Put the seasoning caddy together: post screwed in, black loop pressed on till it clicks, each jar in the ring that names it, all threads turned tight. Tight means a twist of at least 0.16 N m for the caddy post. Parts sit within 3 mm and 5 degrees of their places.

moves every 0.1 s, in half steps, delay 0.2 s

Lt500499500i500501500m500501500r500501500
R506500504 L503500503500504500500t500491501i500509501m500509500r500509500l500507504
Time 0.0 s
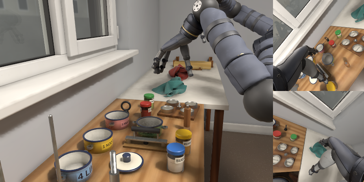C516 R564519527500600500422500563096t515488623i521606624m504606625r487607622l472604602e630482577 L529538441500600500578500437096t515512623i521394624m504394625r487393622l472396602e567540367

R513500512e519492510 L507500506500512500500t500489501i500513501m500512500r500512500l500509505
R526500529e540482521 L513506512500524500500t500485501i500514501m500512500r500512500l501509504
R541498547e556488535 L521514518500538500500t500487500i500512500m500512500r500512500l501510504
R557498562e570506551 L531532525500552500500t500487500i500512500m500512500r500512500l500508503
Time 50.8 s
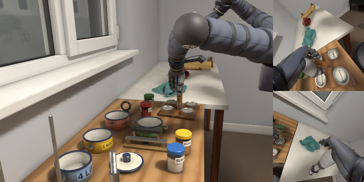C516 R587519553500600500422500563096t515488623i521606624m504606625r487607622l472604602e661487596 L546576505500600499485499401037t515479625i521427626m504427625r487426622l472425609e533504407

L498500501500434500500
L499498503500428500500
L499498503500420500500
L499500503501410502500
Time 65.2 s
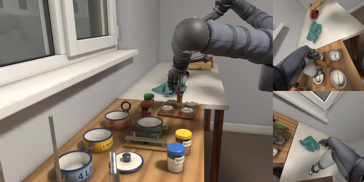C516 R587519553500600500422500563096t515488623i521606624m504606625r487607622l472604602e661487596 L547577505500600499507499400037t515479625i521427626m504427625r487427622l472425610e533507405

L499498503501422502500
L499498503500412500500
L500500500500398500500e477492605
L500500500500392500500
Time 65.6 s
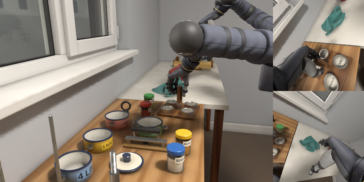C516 R587519553500600500422500563096t515488623i521606624m504606625r487607622l472604602e661487596 L546577505500600500560500420037t515479625i521427626m504427625r487427622l472425610e531509410

L501500502498390501500t500497500i500503500m500502500r500502500l501501500e493492631
L501502502498390501500t500493500i500507500m500505500r500505500l501504500e501494623
L500500500498392501500m500505500r500506500e516468613
L501500497497390499500t500495500i500507500m500506500r500506500l500503500
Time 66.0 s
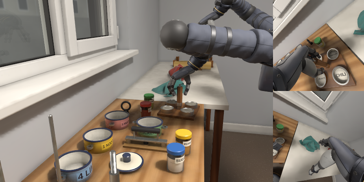C516 R587519553500600500422500563096t515488623i521606624m504606625r487607622l472604602e661487596 L546577505500600501599500489035t515478625i521428626m504428625r487427622l472425610e527508434

L502498499497390499500t500495500i500507500m500506500r500506500l500504500e513506570
L500500500497424499500t500500499i500507500m500506500r500506500l500504500
L500500500497468499500t500501500i500502499m500506500r500506500l500505500
Lm500506500r500506500l500506500
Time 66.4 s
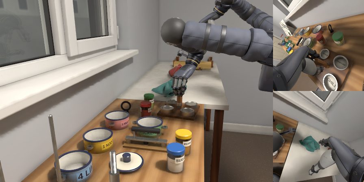C516 R587519553500600500422500563096t515488623i521606624m504606625r487607622l472604602e661487596 L546577505500600500577500563022t515472625i521435626m504436626r487435622l473430610e530506454

L502500499500500500500t501494499i500506498m501501499r500507500l500510500
L502500499t501486496i500511497m501501498
Lt501483495i499513497m501502498
L500502500500512500500i499512497
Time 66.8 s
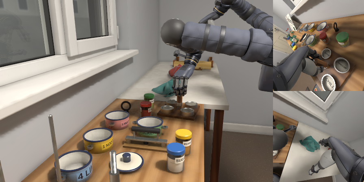C516 R587519553500600500422500563096t515488623i521606624m504606625r487607622l472604602e661487596 L546577505500600500573500569020t515473625i521437626m504439626r487443622l472439610e530506456

L500504500500528500500
L500504500500556500500i499513496
L500504500499588498500t501483495i499514495m500504498
L500504500499606498500t502481494i499515495m500505498e491484429
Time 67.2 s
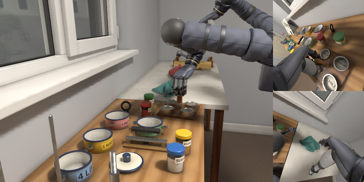C516 R587519553500600500422500563096t515488623i521606624m504606625r487607622l472604602e661487596 L546577505500600500582500557019t515471624i521437626m504438625r487445622l473442610e530506455

L500504500502610499500t502480494i499516495
L500504500502610499500i499515495e495496389
L500504500500610500500
L502504499500608500500t503479493e512506378
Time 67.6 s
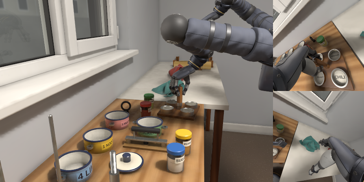C516 R587519553500600500422500563096t515488623i521606624m504606625r487607622l472604602e661486596 L546577505500600500598500482018t515471624i521438626m504439625r487445622l473442610e528503440

L501504497500606500500
L501504497500598500500
L499504498499584498500e517502442
L499504498499574498500
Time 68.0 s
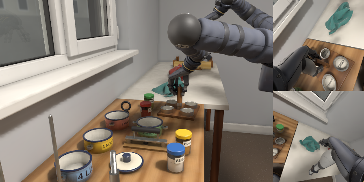C516 R587519553500600500422500563096t515488623i521606624m504606625r487607622l472604602e661487596 L546577505500600499556500417018t515471624i521437626m504439625r487445622l473442610e530504415

L500504500502568499500
L500504500502562499500
L499504498500560500500e498514501
L500504500500560500500e492536503
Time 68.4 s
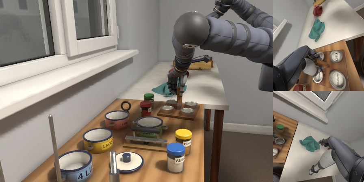C516 R587519553500600500422500563096t515488623i521606624m504606625r487607622l472604602e661487596 L546577505499600500504500400018t515471624i521437626m504439625r487445622l473442610e533503407

L499504498499564498500
L499504498499572498500
L500504500500578500500
L500504500500590500500
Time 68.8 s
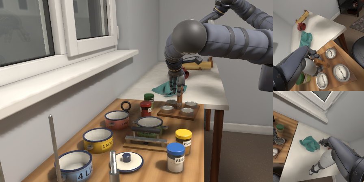C516 R587519553500600500422500563096t515488623i521606624m504606625r487607622l472604602e661487596 L546577505499600500458499409018t515471624i521437626m504439625r487445622l473442610e532508407

L500504500499602498500e479520576
L500504500499608498500
L500504500500610500500e487506599
L500504500500610500500
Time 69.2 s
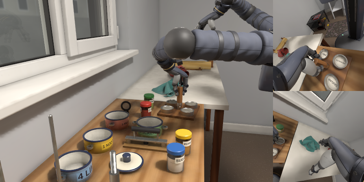C516 R587518553500600500422500563096t515488623i521606624m504606625r487607622l472604602e661486596 L546577505499600500409500458018t516471624i521437626m504439625r487445622l473442610e528513419

L500504500498610501500e500500598
L500504500498612501500t501480494i499516495
L500504500498606501500t500484495i499513496m500503499e510492578
L500502500497568499500t500494499i500505499m500501500
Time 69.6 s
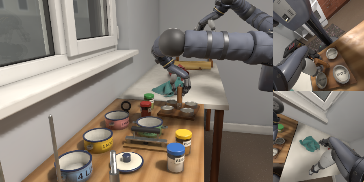C516 R587519553500600500422500563096t515488623i521606624m504606625r487607622l472604602e661487596 L546577505500600501408499539018t516471624i521437626m504439625r487445622l473442610e526514439

L500498500498526501500t500501500i500499500m500499500r500499500l500499500
L500498500500506500500t500502500i500498500m500498500r500498500l500498500
L500500500t500503500i500497500m500497500r500496500l500496500
Lt500504500i500496500m500496500r500495500l500495500
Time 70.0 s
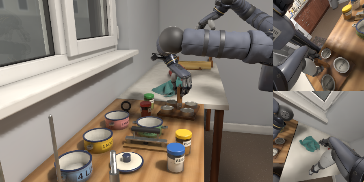C516 R587519553500600500422500563096t515488623i521606624m504606625r487607622l472604602e661487596 L546577505500600500431500573021t516473624i522436627m504438625r487445622l473442610e528513450

Lt500508500i500491499m500491500r500489500l501489500
Lt500505500i500493499r500485500l500490500
Lt499503500l500490500
L499500498500498500500l500493499
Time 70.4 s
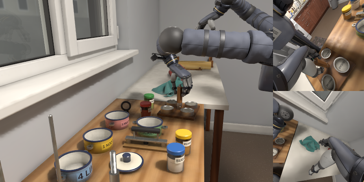C516 R587519553500600500422500563096t515488623i521606624m504606625r487607622l472604602e661487596 L546577505500600500432500573033t516478624i521429626m504431625r487436622l473434610e528513450

L502500499500486500500
L502500499500468500500i499501500
L500500500500442500500e494502462
L500500500500416500500
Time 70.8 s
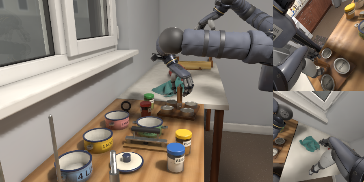C516 R587519553500600500422500563096t515488623i521606624m504606625r487607622l472604602e661487596 L547577505500600500426500567038t515480624i521427625m504428625r487426622l473425609e527513449

L500500500500404500500e494504421
L500500500502402499500
L500498500502402499500e504492413
L500498500500402500500
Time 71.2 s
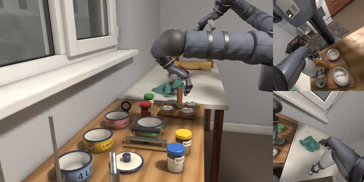C516 R587518553500600500422500563096t515488623i521606624m504606625r487607622l472604602e661487596 L546577505500600500400500510037t515480624i521428625m504428625r487426622l473425609e526514437

L500500500500402500500
L502500499500404500500e518488421
L500498500501410502500
L500498500503418501500e519474448
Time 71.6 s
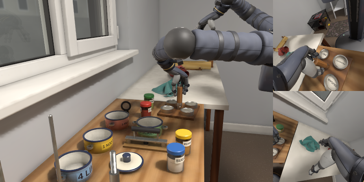C516 R587519553500600500422500563096t515488623i521606624m504606625r487607622l472604602e661487596 L546577505500600499421499439037t515480624i521428625m504428625r487426622l473425609e528513419

L502500499502424499500
L502500499500432500500
L502500499499438498500e507496485
L500500500499438498500t500495500i500505500m500505500r500506500l500505500e502522489
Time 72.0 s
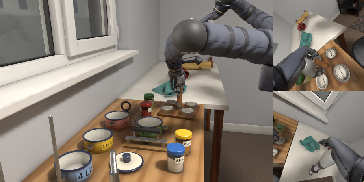C516 R587519553500600500422500563096t515488623i521606624m504606625r487607622l472604602e661487596 L546577505499600500470500405037t515480624i521428625m504428625r487426622l473425609e532508407

L500502500500432500500e497542492
L498500501501428502500t500495500i500505500r500506500l500505500e492550503
L496498501501420502500t500496500i500505500m500505500r500506500l500505500e487552522
L499500503500410500500t500496500i500505500m500505500r500506500l500505500
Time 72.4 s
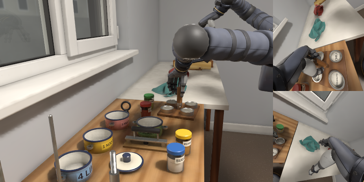C516 R587519553500600500422500563096t515488623i521606624m504606625r487607622l472604602e661487596 L547577505500600499519499402029t515476624i521432625m504432625r487431622l473429609e533511404

L499500503500426500500t500496500i500501500m500505500r500506500l500504500
L499498503501464502500t500496500m500505500r500506500l500504500
Lt500501500m500505500r500506500l500504500
Lt500499500i500501500m501500500r500503500l500505500
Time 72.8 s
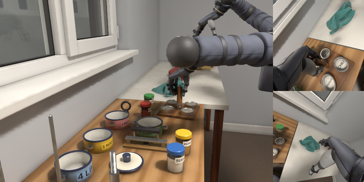C516 R587519553500600500422500563096t515488623i521606624m504606625r487607622l472604602e661487596 L546577505500600500568500426022t515473624i521435626m504437625r487438622l473434609e529518412

Lt501491498i500506499m501502499
Lt501483496i500509498m501503498
L502502499500508500500t501486496i500507498
L502504499500522500500t502484496i500507498m500504498
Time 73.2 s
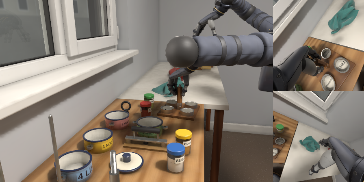C516 R587519553500600500422500563096t515488623i521606624m504606625r487607622l472604602e661487596 L546577505500600500568500427020t515472625i521436626m504438626r487442622l473439609e529518414

L500504500499544498500t502484495i500508497m500505498
L500504500499568498500t502484495i500509497
L500504500500580500500t502482494i499510497m500506498
L500504500500580500500t501480494i499511497
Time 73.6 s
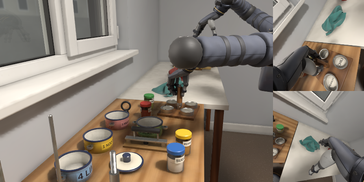C516 R587519553500600500422500563096t515488623i521606624m504606625r487607622l472604602e661487596 L546577505500600500548500413018t515470624i521436625m504438625r487442622l473440609e530519409

L501504502500576500500
L501504502500574500500t501481494
L501504502501574497500
L501504502501574497500e490500529
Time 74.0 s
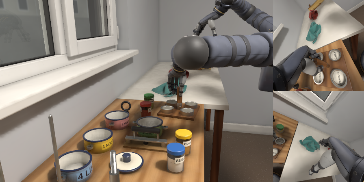C516 R587519553500600500422500563096t515488623i521606624m504606625r487607622l472604602e661487596 L546577505499600499492499400018t516470624i521436625m503438625r487442622l473440609e533518403

L503504501500580500500
L503504501498592501500
Re502500499 L503504501499600498500e479512576
L503504501499604498500
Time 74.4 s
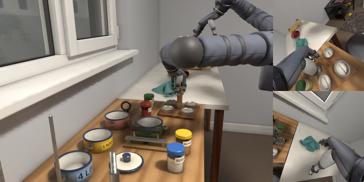C516 R587519553500600500422500563096t515488623i521606624m504606625r487607622l472604602e661486596 L546577505499600500437499422018t516470624i521436625m503439625r487442622l473440609e531518408

L503504501500604500500
L503504501497604499500t499480494e489504596
L502504499497604499500
L502504499498604501500e502496587
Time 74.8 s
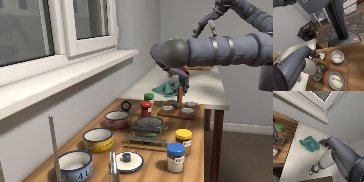C516 R587519553500600500422500563096t515488623i521606624m504606625r487607622l472604602e661486596 L546578505499600501401499488018t516470624i521436625m503439625r487442622l473440609e526521425

L502502499498580501500t500490497i500506498m500503499
L502500499497540499500t501500500i500501500m500501500
L502498499t500502500i500498500m500499500r500498500l500498500
Lt500502500i500497500m500497500r500497500l500497500
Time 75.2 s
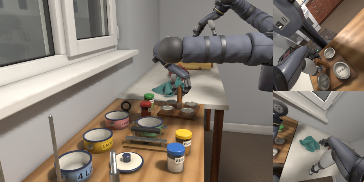C516 R587519553500600500422500563096t515488623i521606624m504606625r487607622l472604602e661486596 L546577505500600501413500550018t516471624i521436625m503439625r487442622l473440609e526520443

Lt500503500i500496500m500495500r500495500l500495500
Lt499507500i500492500m500490500r500488500l500489500
Li500494500r500488500l500488500
Lt499504500r500490500
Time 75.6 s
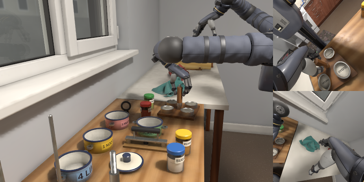C516 R587519553500600500422500563096t515488623i521606624m504606625r487607622l472604602e661486596 L546577505500600500414500552026t516474625i521432625m503435625r487438622l473436609e526520444

Lm501498500
L500500500499496503500m501499500l500498500
L501500502497490503500
L501500502491478503500m500499500
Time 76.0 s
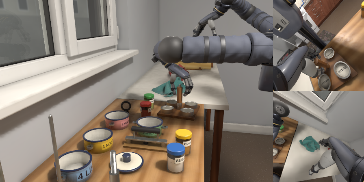C516 R587519553500600500422500563096t515488623i521606624m504606625r487607622l472604602e661486596 L546577505500600500414500551037t515480625i521427625m504428625r487427622l473425609e526520444

L501498502483462506500
L501498504476446509500e501490502
L500498506469432507500
L498498507462418501500
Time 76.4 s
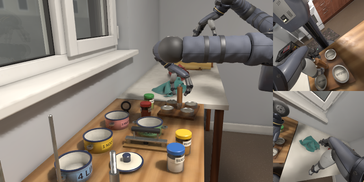C516 R587519553500600500422500563096t515488623i521606624m504606625r487607622l472604602e661486596 L547577505497599490405500531038t515480625i521427625m504427625r487426622l472424609e526520444

L496500506458408496500e500500487
L491500505457404488500
L488498502459404481500e498512460
L489500498464404473500e497512439
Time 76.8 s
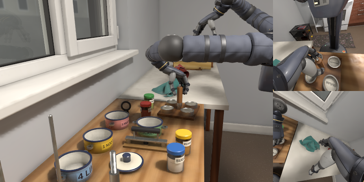C516 R587519553500600500422500563096t515488623i521606624m504606625r487607622l472604602e661486596 L547577506513592463405500467038t515480625i521427625m504427625r487426622l472424609e526519443

L490502495470402466500e501522416
L491502493475402462500e509546397
L491502488482404458500e522562376
L493502486492408456500e537558369
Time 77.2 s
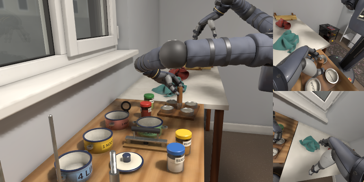C516 R587519553500600500422500563096t515488623i521606624m504606625r487607622l472604602e661487596 L546576506561573469453501412038t515480625i521427625m504427625r487426622l472424609e526523431

L495502487500412460500e549550373
L498500488503424467500t500494500i500505500m500505500r500506500l500506500e553538391
L502500489507440472500e548524416
L504500492508456480500i500505500m500505500r500506500e536510442
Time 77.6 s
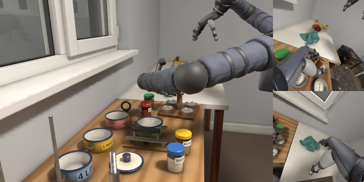C516 R587519553500600500422500563096t515488623i521606624m504606625r487607622l472604602e661486596 L545575505586548518520500402038t515479625i521427625m504427625r487426622l472424609e534535404

L501502497506472487500t500495500i500505500m500505500r500506500l500505500
L500502500504486494500t500496500i500505500m500505500r500506500l500505500
Lt499495500i500505500m500505500r500506500l500505500
L500500500500498500500t499500500i500506500m500502500r500506500l500505500
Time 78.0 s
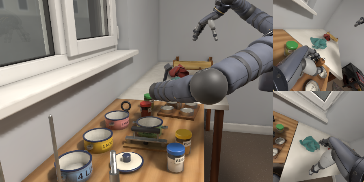C516 R587519553500600500422500563096t515488623i521606624m504606625r487607622l472604602e661486596 L545575504582534545548500412024t516473625i521434626m504433625r487435622l472432609e542538390

Lt501484495i499508497m500504498r500503499l500504500e505508496
L502500499t503469488i499515495m500507497r501505498
Lt505457479i499520491m500511495r501504498
L500502500500510500500t505460480i499521491r501506498e497514510
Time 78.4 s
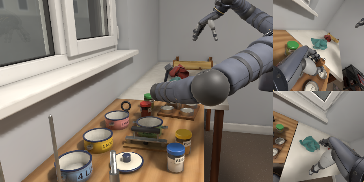C516 R587519553500600500422500563096t515488623i521606624m504606625r487607622l472604602e661486596 L545575505582534546549500413021t515472625i521437626m504436625r487439622l472437609e543539389

L497506503500524500500t505460480i499522491m501512495l500502500e490532529
L496508506499540498500
L497506510497552499500
L498506511498558501500i499523491
